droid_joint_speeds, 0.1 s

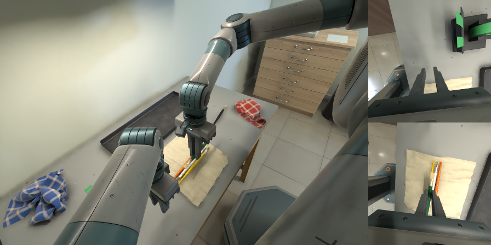R joints 76 -11 -105 89 -104 78 13, 431 199 845, -1 0 -100, 100 0 -1, 13. L joints 62 77 -88 127 68 -74 -37, 403 415 863, 0 0 -100, 100 0 0, 26. Torso joints 775. Base. Camera 194 531 1378, 48 -56 -67, -79 -61 -5

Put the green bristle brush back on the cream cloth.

[-0.17, -0.20, -0.10, -0.34, -0.07, -0.09, -0.08, 0.94, 0.00, -0.01, 0.00, 0.00, 0.00, -0.01, 0.01, 0.80, 0.001, 0.000, 0.000, 0.00]
